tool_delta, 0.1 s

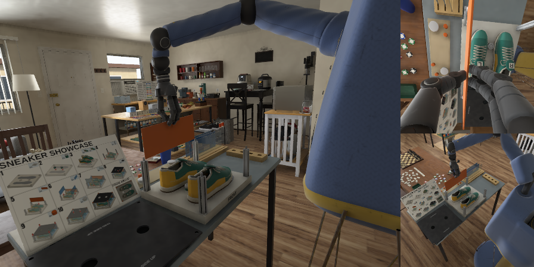R -149 166 991, 8 100 -1, 80 -7 -59, 0, tips 0 -11 176, 15 10 178, -15 10 177. Base. Camera 476, -1 23 97, 100 4 0

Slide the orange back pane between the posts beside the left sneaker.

R501500504500500500500t500522489i500483492m500484492 B500500500
